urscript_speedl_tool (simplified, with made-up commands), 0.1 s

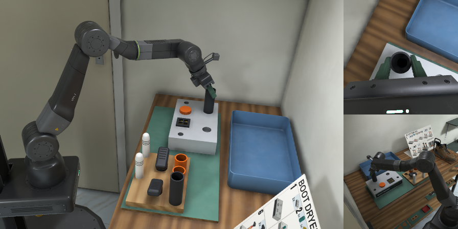R 200 697 1241, 49 85 19, 36 0 -93, 43. Base. Camera 1673, 3 55 83, 100 -5 0

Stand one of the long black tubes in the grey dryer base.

speedl(in_tool([0.000, 0.000, 0.000, 0.00, 0.00, 0.00]), a=5)
rq_move(123)
set_base([0.000, 0.000, 0.00])
